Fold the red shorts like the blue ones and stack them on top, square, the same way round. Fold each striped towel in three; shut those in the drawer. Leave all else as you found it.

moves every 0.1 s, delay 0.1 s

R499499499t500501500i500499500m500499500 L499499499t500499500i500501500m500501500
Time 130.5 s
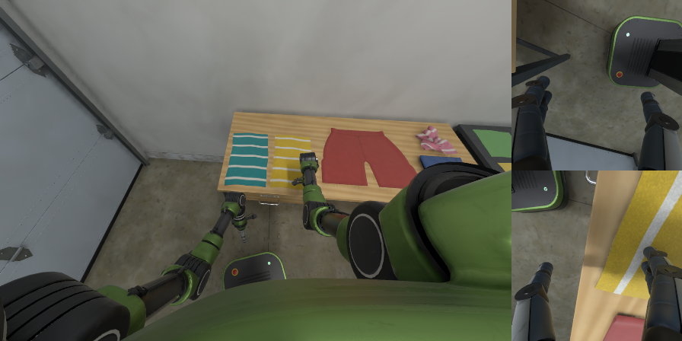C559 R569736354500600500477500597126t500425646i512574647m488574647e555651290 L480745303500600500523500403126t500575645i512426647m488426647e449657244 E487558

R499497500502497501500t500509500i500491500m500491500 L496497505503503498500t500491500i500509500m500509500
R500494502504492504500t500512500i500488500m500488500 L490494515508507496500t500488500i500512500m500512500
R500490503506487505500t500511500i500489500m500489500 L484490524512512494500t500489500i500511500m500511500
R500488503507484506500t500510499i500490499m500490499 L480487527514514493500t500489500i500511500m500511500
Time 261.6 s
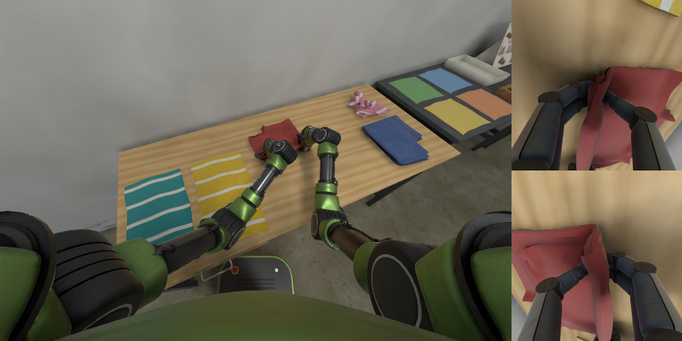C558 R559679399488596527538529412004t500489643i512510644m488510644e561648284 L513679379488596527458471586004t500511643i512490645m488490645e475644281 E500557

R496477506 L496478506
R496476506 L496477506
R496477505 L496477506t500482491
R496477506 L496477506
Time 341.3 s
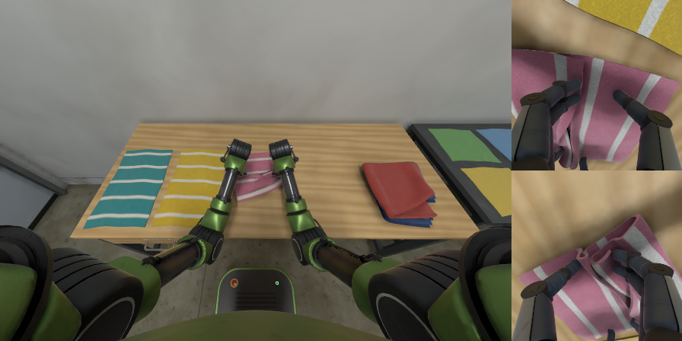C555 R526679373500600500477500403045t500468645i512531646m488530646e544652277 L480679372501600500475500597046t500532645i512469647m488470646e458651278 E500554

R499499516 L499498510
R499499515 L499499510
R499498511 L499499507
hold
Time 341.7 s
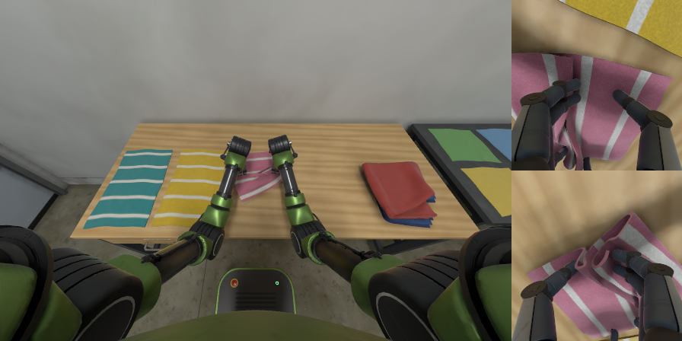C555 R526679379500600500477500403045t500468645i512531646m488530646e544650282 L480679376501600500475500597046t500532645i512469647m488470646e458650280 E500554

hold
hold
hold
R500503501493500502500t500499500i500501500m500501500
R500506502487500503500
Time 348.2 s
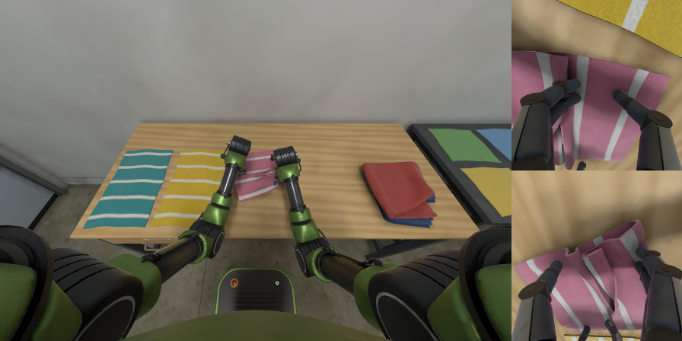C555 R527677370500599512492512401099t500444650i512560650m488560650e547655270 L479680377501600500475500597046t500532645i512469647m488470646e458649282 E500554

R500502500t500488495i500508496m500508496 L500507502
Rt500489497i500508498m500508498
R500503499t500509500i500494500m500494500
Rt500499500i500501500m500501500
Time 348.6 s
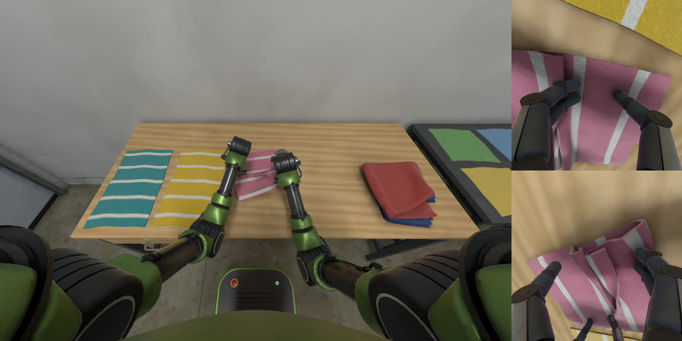C555 R527677371500598521491521403107t500438647i512562648m488562648e548657264 L480681378501600500475500597046t500532645i512469647m488469646e458649282 E500554

Rt500496499i500502499m500502499
Ri500505498m500504498
Rm500504498
Ri500504499 Li500501500
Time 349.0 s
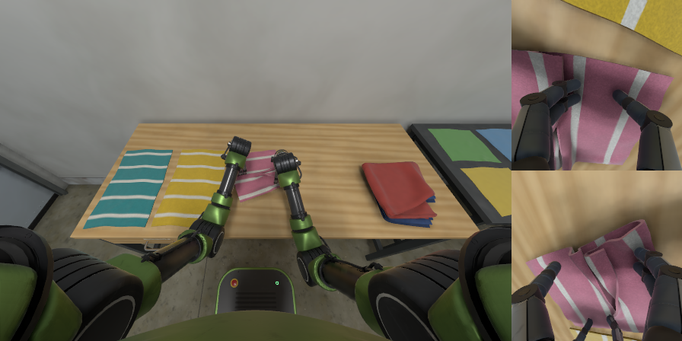C555 R527677370500598521491520403108t500437646i512562647m488562647e548657264 L480681378501600500475500597046t500532645i512469647m488469646e458649282 E500554

R499500496
R498500493
R497500490
R497500489
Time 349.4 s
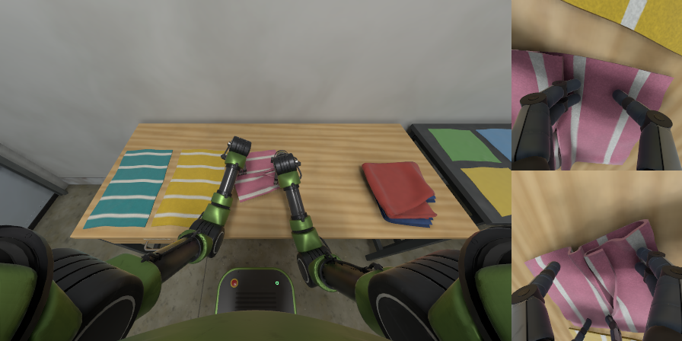C555 R527677369500598521491520403110t500436646i512564646m488564646e548657263 L480681378501600500475500597046t500532645i512469647m488469646e458649282 E500554

R497500488
R497500489
R497500489i500500501 Lt500500501m500501501
R497500489
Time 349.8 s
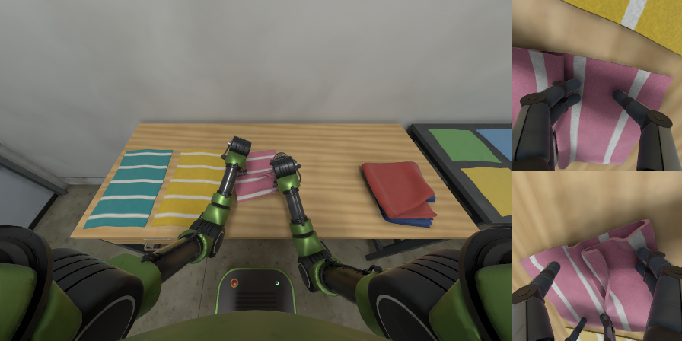C555 R526677366500598521491521403110t500436646i512564646m488564646e549658261 L480681378501600500475500597046t500532645i512469647m488469646e458649282 E500554

R497500489i500499500
R497500489
R497500489
R497500488m500500501
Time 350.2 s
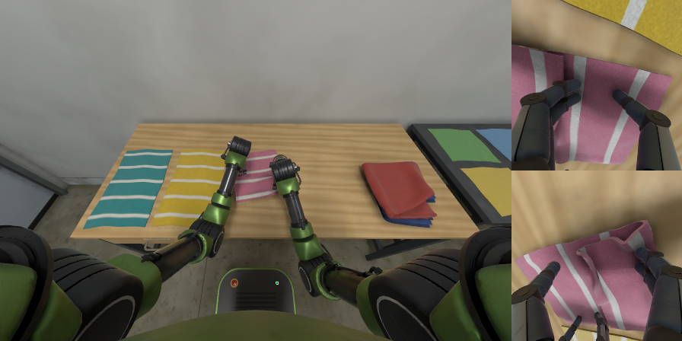C555 R525677363500598521491521403110t500436646i512563647m488564646e549658258 L480681378501600500475500597045t500532646i512469647m488470647e458649282 E500554

R497500488 Lt500500499
R497500489
Rm500501500 Lm500501499
R499500496i500501500
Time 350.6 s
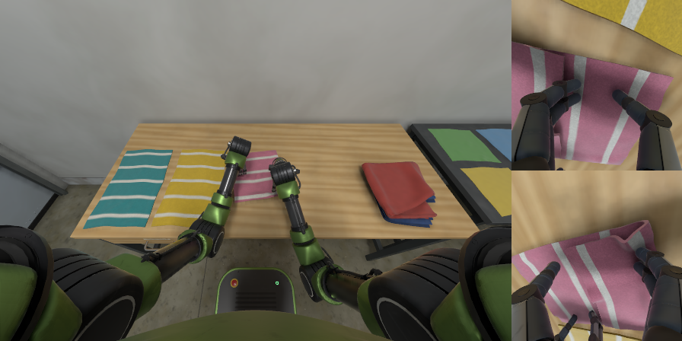C555 R524677359500598521491521403109t500436646i512563646m488562647e550659255 L480681378501600500475500597045t500531645i512469647m488470647e458649282 E500554

Rm500502499 Lm500500499
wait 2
R500483505 L500486504
R500469509m500502499 L500474508
R500469510 L500473509
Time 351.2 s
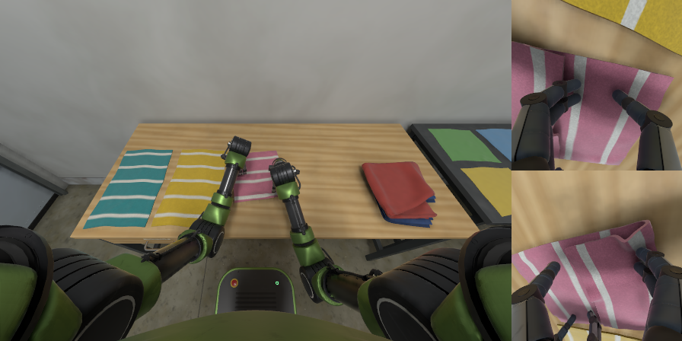C555 R524677359500598520491520402109t500436646i512563646m488563647e550659255 L480681379500600500475500597045t500531645i512470647m488470646e458649283 E500554

R500481506m500499500
hold
R500497499i500499500
hold
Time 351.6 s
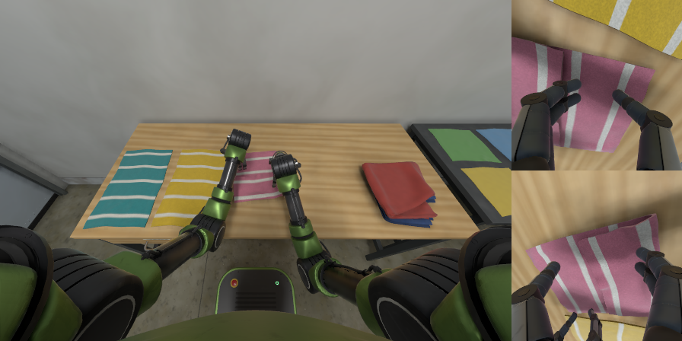C555 R524669361500598521491521403110t500436646i512564646m488563646e548658260 L480674381501600500475500597045t500531645i512470647m488470646e459647286 E500554

L500499499
R499500508499500500500t500507499i500492500m500491500 L498499502
R498501524496500500500t500511499i500488500m500487500 L495498506t500493499i500505499m500504500
R496502539493501500500t500511500i500488500m500487500 L492498511500501500500t500497500i500503500m500502500
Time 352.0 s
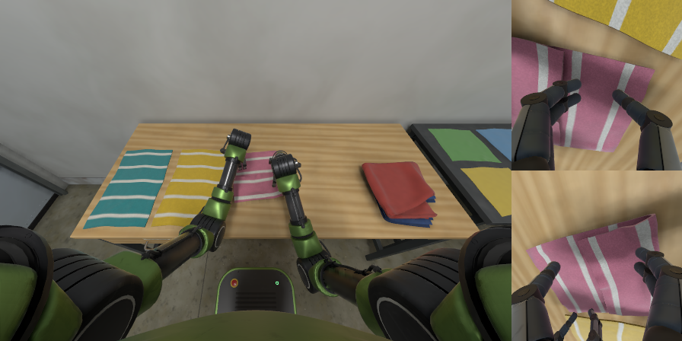C555 R524669362500598521491520403106t500438646i512561647m488561646e548658261 L479674381501600500475500597045t500531645i512470647m488470646e459647286 E500554

R496503548492501500500t500512500i500488500m500487500 L490498514t500495499i500505499m500504499
R495503551491500500500t500513500i500488500m500487500 L490498515500502500500t500487497i500511498m500511498
R496503551491500500500t500512500i500488500m500487500 L490498514t500498500i500501500m500501500
R496502551491500500500t500512500i500488500m500488500 L490498513t500493499i500505500m500505500
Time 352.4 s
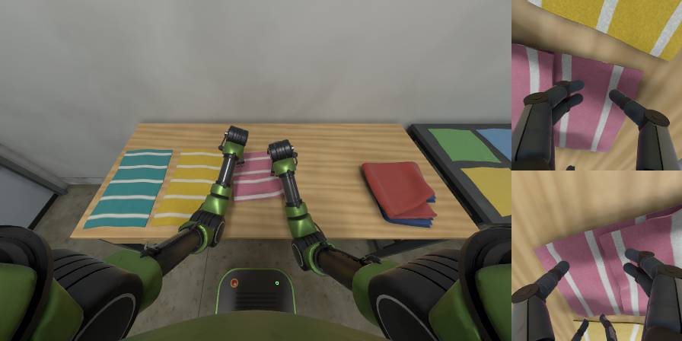C555 R523670376500599512490512401075t500453645i512546646m488544646e544652276 L477674385501600500476501597032t500524644i512476646m488475645e459645289 E500554

R496503550492500500500t500512500i500488500m500488500 L490497514501501500500t500507502i500495501m500496501
R496504546494500500500t500512500i500488500m500489500 L492499515
R497508540t500503500i500498500m500498500 L495503518500501500500i500496501m500497501
R499510534499500500500t500510498i500492499m500492499 L498506520
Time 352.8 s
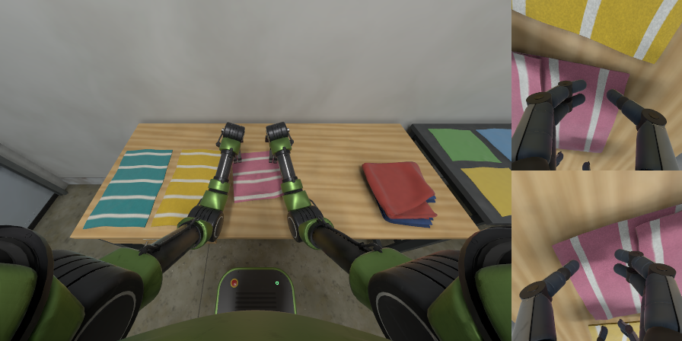C555 R521672392500600501491501400046t500468646i512532647m488530646e541642294 L473673390500600500477500597032t500525645i512476646m488475646e458643292 E500554

R500512530t500501500i500499500m500499500 L499507521
R500510524t500509498i500492499m500493499 L500506517
Rt500500501i500498501m500500501 L500503510
Rt500505499i500496499m500496499
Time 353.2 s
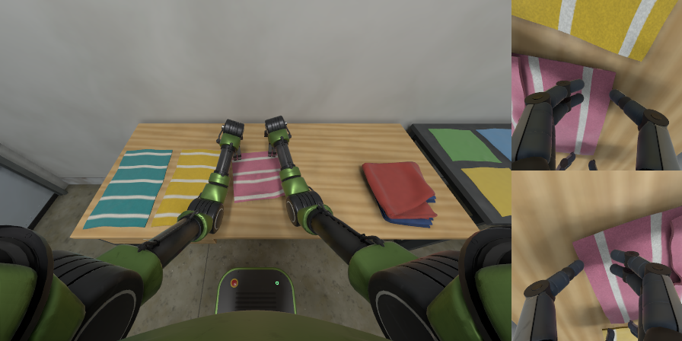C555 R521676403500600499491499400036t500473645i512527646m488526646e539634303 L473676397500600499478501598036t500527645i512474647m488474646e458639297 E500554

Rt500497501i500501500m500501500
Ri500501500m500501500
Rt500497501m500502501
R500501500 L500501499
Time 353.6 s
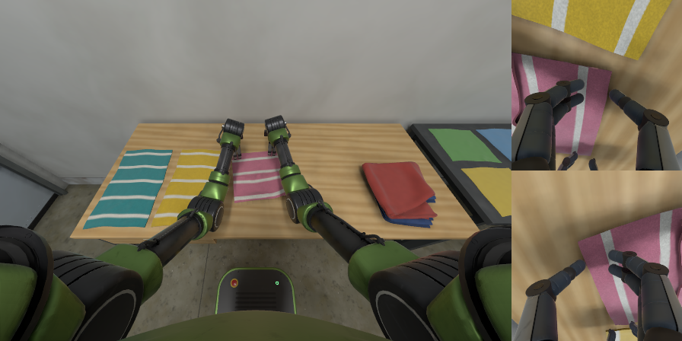C555 R521676405500600500491500400034t500474645i512525646m488525646e539633304 L473676398500600500478500598036t500527645i512474647m488474646e458638298 E500554

R500507501 L500508499
R500514502 L500514498
R500516502 L500517497
R501514501 L500514498
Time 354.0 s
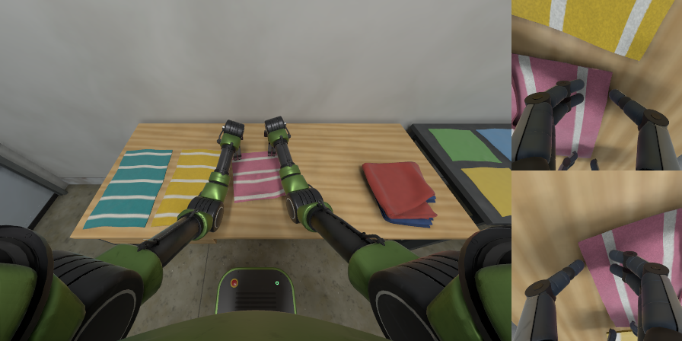C555 R521678405500600500491500400036t500473646i512526646m488526647e539633304 L473678398500600500478500598036t500527645i512474647m488474646e458639298 E500554

R500509500 L500509498
hold
hold
hold
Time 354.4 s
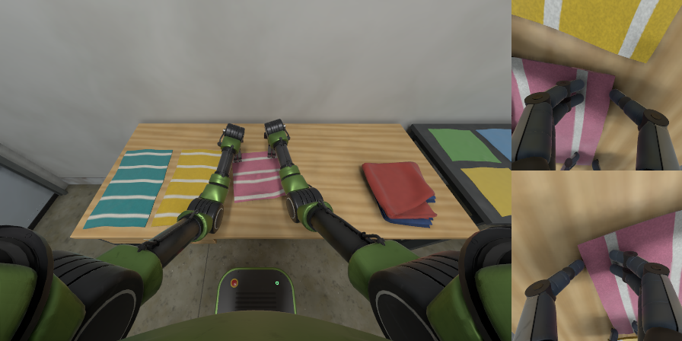C555 R521682406500600500491500400036t500473646i512526646m488526647e539633304 L473682398500600500478500598036t500527645i512474646m488474646e458639297 E500554

hold
R500503497t500505500i500496501m500495500 L500502498t500495500i500504500m500504500
R500503495 L500502496
Lt500499500i500500501m500500501
Rt500505498i500496499m500496499 Lt500492498i500507499m500507499
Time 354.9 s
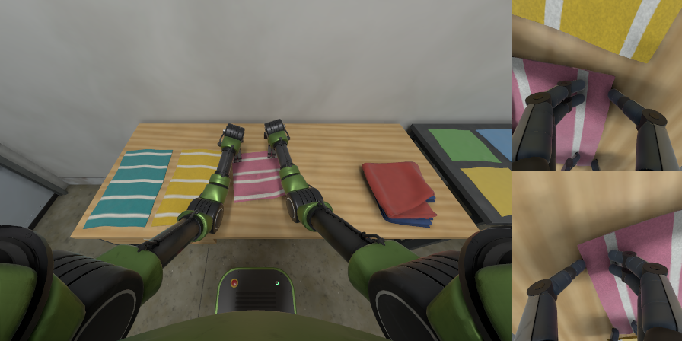C555 R521681406500600500491500400031t500476646i512524647m488524646e539633304 L473682398500600500478501598031t500524645i512476646m488476646e458639297 E500554

Rt500513496i500491498m500491498 Lt500484494i500513496m500513496
Rt500516494i500488496m500488496 Lt500482493i500514495m500514495
Rt500510497i500492498m500491498 L500501499t500490497i500509498m500509498
Rt500502500i500497500m500496500 Lt500499501i500502501m500502501
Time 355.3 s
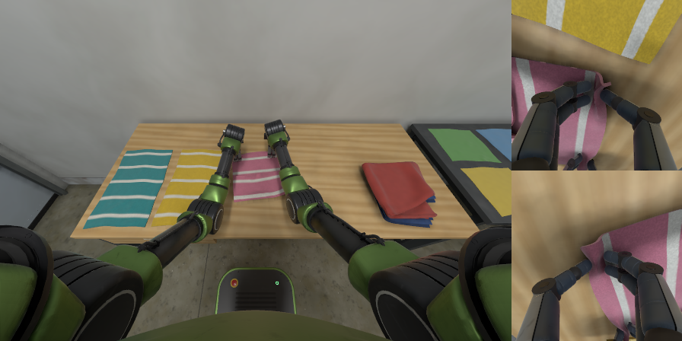C555 R521682405500600500491500400011t500488642i512516644m488516645e539634304 L473682397501600500478501598007t500511641i512487643m488487643e458640297 E500554

Rt500497502i500500501m500500501 Lt500503503i500500502m500499502
R500500497t500503500i500496500m500496500 L500500497t500497500i500505500m500504500
R500501495m500495499 L501501496
R500501495m500496500 L501501495t500496500i500503500m500503500
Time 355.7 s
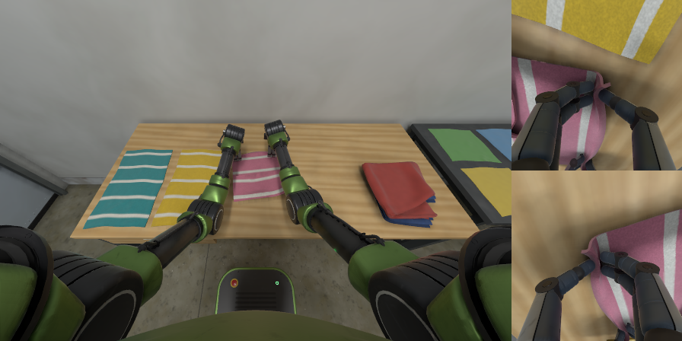C555 R521682405500600500491500400006t500490642i512513644m488513644e539634303 L473682397500600500478500598006t500511643i512488644m488488644e458640296 E500554

Rt500502500i500498500m500498500 Lt500499500i500501500m500501500
Rt500500501i500500501m500500501 Lt500501501i500499501m500499501
Rt500498501i500501501m500502501
Rt500498501i500502501 Lt500502501i500498501m500498501
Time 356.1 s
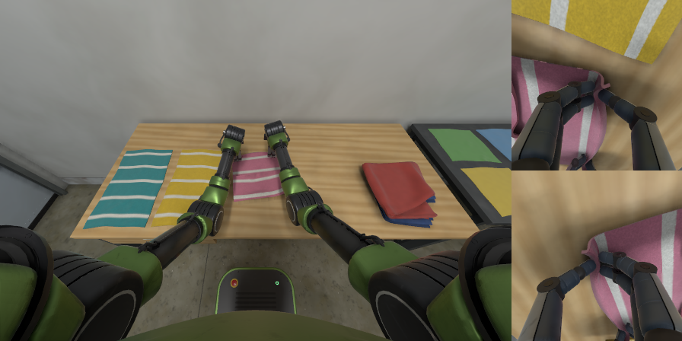C555 R520682404500600501491501400003t500490643i512511644m488510644e539635302 L473682396500600500478500598004t500511643i512490645m488490645e458641295 E500554

Rt500498501i500502501m500502501 L500501499t500502501
Rt500498501m500503501 Li500497501m500497501
R500501497t500502500i500500501m500500501 L500501498t500497499i500500501m500500501
R500501496t500508497i500495499m500495499 L501501497t500491497i500505499m500504499
R500501495t500515493i500491496m500490496 L501501496t500485494i500509497m500509497
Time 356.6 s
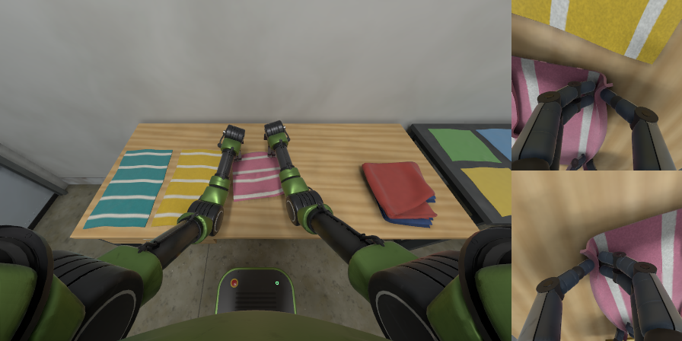C555 R520682404500600501491501400006t500488644i512511645m488511645e539635302 L473682396500600500478500598007t500513644i512489645m488489645e458640295 E500554

Rt500513494i500491497 Li500509496m500509496
R500501497t500510496i500493498m500493498 Lt500489495i500508497m500508497
Rt500508497i500495499m500495499 Lt500492496i500506498m500506498
Rt500507497 Lt500493497i500505499m500505499
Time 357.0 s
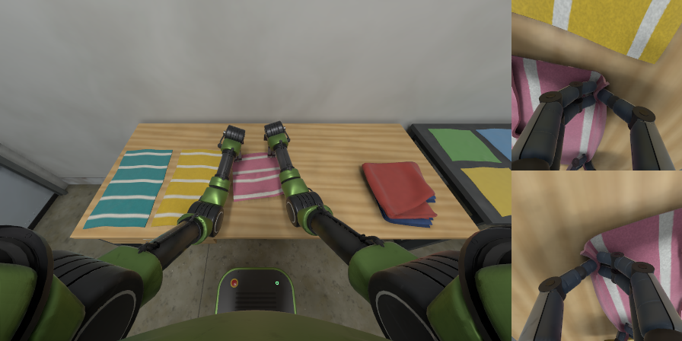C555 R520682403500600500491500400000t500492643i512508644m488508644e540635302 L474682395500600500478500598000t500509643i512491645m488492645e458641295 E500554

Rt500507498i500496499m500496499 Lt500494498i500504499m500504499
Rt500507497 Lt500493497i500505498
Rt500514493i500491496m500490496 Lt500486493i500511496m500510496
Rt500518490i500487494m500487494 Lt500482491i500514494m500513494
hold
Rm500487494 Lt500482491
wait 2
R501493495502500500500 L500492495503500500500
R501484491505500500500 L500484491505500500500
R501477488507500500500 L501477487507500500500m500513494
R501473486508500500500 L502474485508500500500
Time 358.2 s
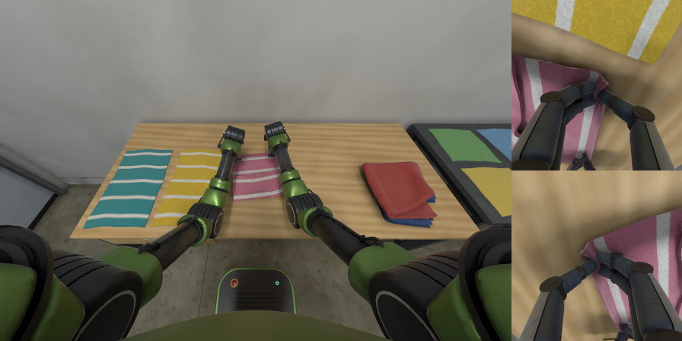C555 R521680402500600502491502400000t500493643i512508644m488508644e540637299 L473680394500600502478498598000t500508643i512493644m488493645e458642293 E500554

R502475483507500500500 L502475483508500500500
R502478481507500500500 L502477481507500500500
R503480479507500500500 L502480479507500500500
R503481478507500500500 L503480478507500500500
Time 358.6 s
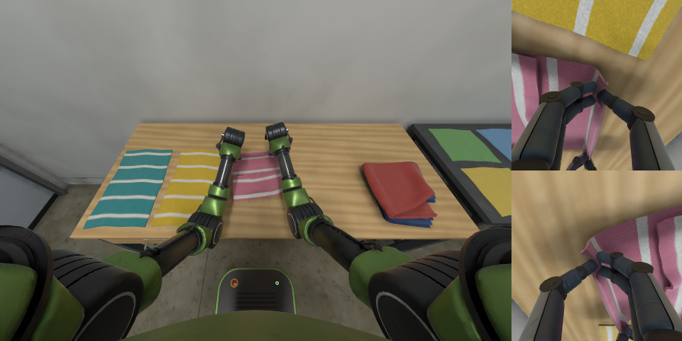C555 R521672397500599511491511401000t500493643i512508644m488507644e541642293 L474672389500599511478489597000t500508643i512493644m488493645e457646287 E500554

R503480478507500500500 L503481477507500500500
R503481477507500500500 L503481476507500501500
R503484475507500500500 L503484474506500501500
R503488473506500500500 L503487472506500500500
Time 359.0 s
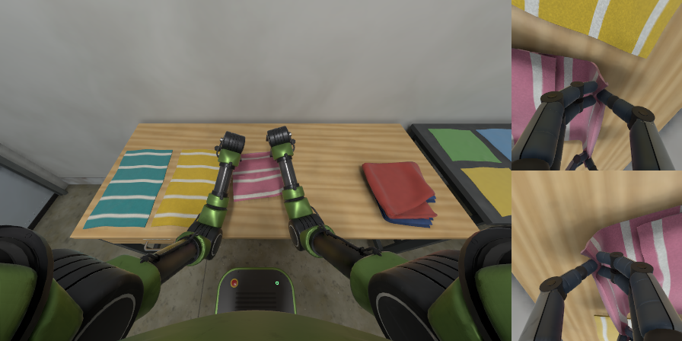C555 R522666391500598519491519402000t500493643i512507644m488507644e542647286 L475666382500598519478481596000t500508643i512493644m488493645e457650279 E500554

R503490472506500500500 L503490470507500500500
R503491471507500500500 L503491469507500500500
R504492470507500500500 L504492469507500500500
R504493470507500500500 L504493469507500500500
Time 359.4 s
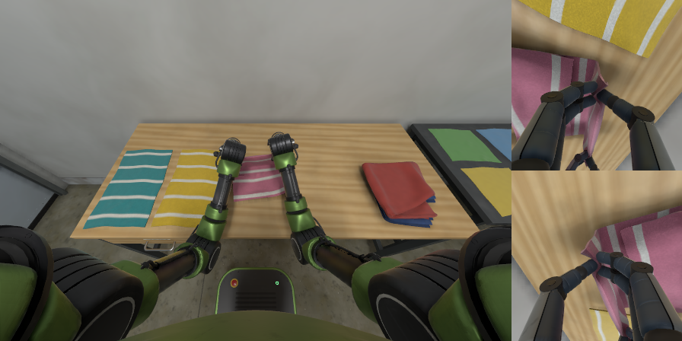C555 R523662382500596527491527404000t500493643i512507644m488507644e544652276 L476662373500596527478474594000t500508643i512493644m488493645e455654270 E500554

R504497471506500500500 L504497470507500500500
R503502472506500500500 L503502471506500500500
R503506473506500500500 L503506472506500500500
R503507473506500500500 L503507472506500500500
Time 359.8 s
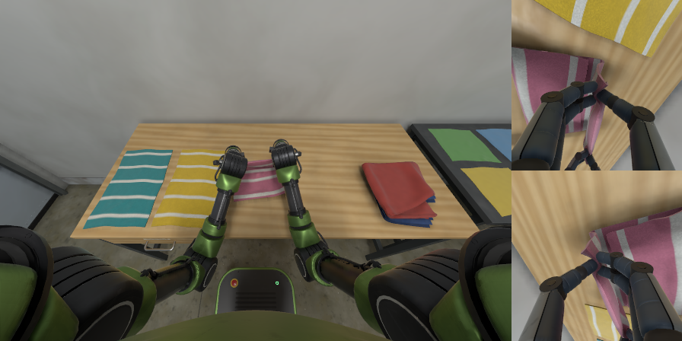C555 R524661373499594534491534406000t500493643i512507644m488507644e547656266 L478661364500594534478466592000t500508643i512493644m488493645e453658260 E500554

R504508473506500500500 L503508472506500500500
R504508473506500500500 L504508472506500500500
R504512474506500500500 L504512473505500500500
R503516475505500500500 L503516473505500500500
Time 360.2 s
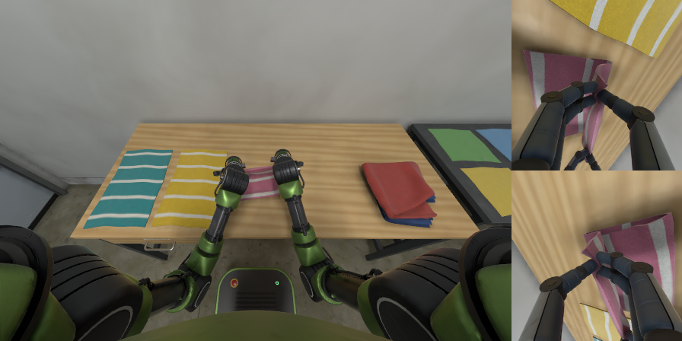C555 R526664365499591541491540409000t500493643i512507644m488507644e550659254 L479663355500591541478460589000t500508643i512493644m488493645e449660248 E500554

R503520475505500500500 L503519474505500500500
R503521476504500500500 L503522475504500500500
R503524477 L503524477503500500500
R502525481 L502525480
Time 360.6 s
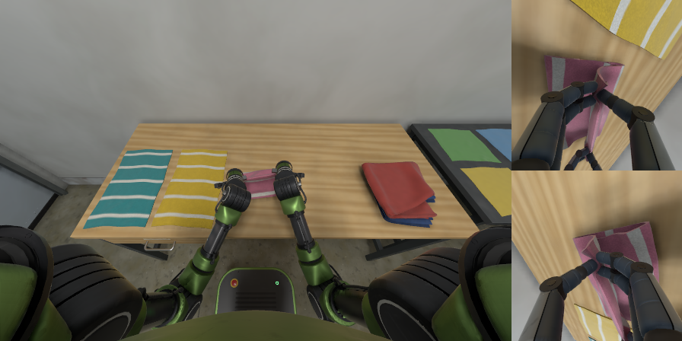C555 R527669357499589546491546411000t500493643i512507644m488507644e555660241 L480669347500589546478455587000t500508643i512493644m488493645e443660238 E500554

R501519487501500500500 L501519486
R501511493
L500504497
hold
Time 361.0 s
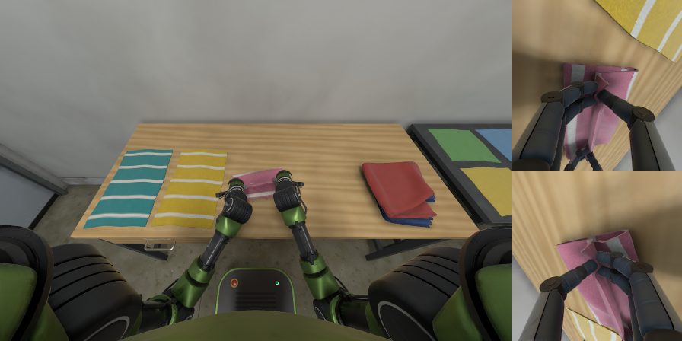C555 R527676352499588547491547412000t500493643i512507644m488507644e558660234 L481676342500588547478454586000t500508643i512493644m488493645e439660232 E500554

hold
hold
R500498496494500500500t500514492i500491496m500491496 L501498496494500500500t500485492i500510495m500510495
R499498493487500500500t500500498i500502500m500502500 L501498493487500500500t500499498i500498500m500498499
R499497491482500500500t500484502i500516502m500516502 L502497491482500500500t500515502i500484502m500484502
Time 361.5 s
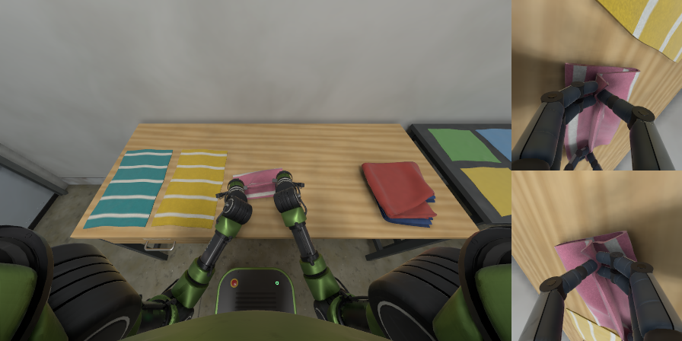C555 R527677352499589546491546412000t500493643i512507644m488507644e558660234 L481676342500589546478455587000t500508643i512493644m488493645e439660232 E500554

R499498489480500500500t500479503i500520503m500520503 L502497490480500500500t500521502i500479502m500480502
R498498489480500500500t500480503i500519502m500519502 L502497489480500500500t500520503i500480502m500481502
R498497489480500500500t500489501i500510501m500510501 L502497489481500500500t500510501i500490501m500490501
R499498492486500499500t500496500m500504500 L501497491486500500500
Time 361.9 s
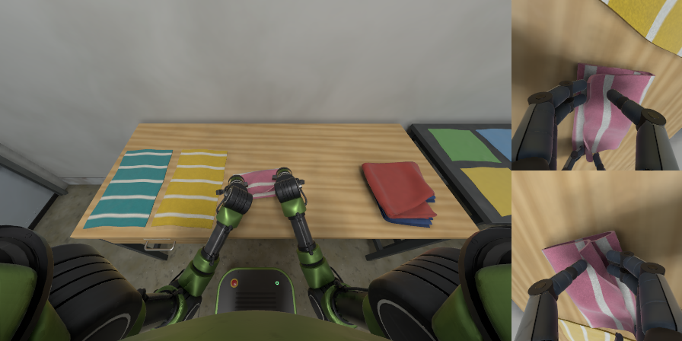C555 R527676348499596527490526404033t500474645i512524647m488524646e554660242 L481676338500596526478474594034t500526645i512475646m488476646e444660239 E500554

R500498495 L501498495
R500499497497500500500
hold
hold
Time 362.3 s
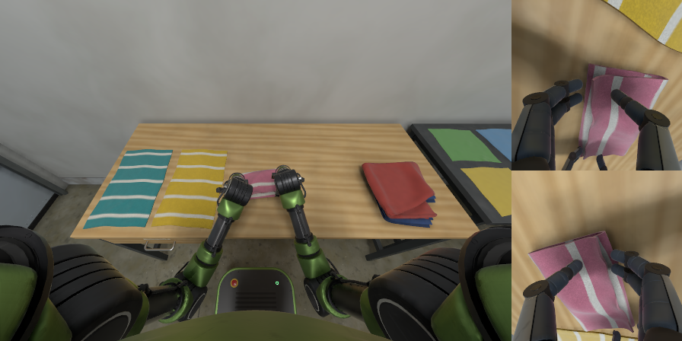C555 R527676346500599514491514401041t500471645i512528647m488528647e552660247 L482675336500599514478486596040t500529646i512472647m488472647e447660244 E500554

hold
R500487494t500502500i500498500m500499500 L500488494t500498500i500502500m500502500
R500477486t500506499i500495499m500495499 L499478487499501500500t500494499i500505499m500505499
R498479472498502500500t500502500i500498500m500498500 L495479477498501500500t500498500i500502500m500502500
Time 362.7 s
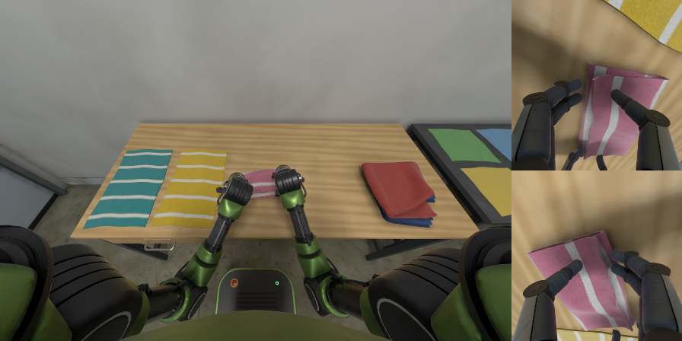C555 R527675346500599514490514401040t500471645i512528647m488528647e552660248 L482675336500599514478486596040t500529646i512472647m488472647e447660244 E500554

R497489459496503500500t500507498i500495499m500495499 L491489469496502500500
R495499450494505500500t500499500i500501500m500501500 L488499464495503500500
R495503446494505500500 L487503463494503500500
R494504446494505500500 L486504463494503500500
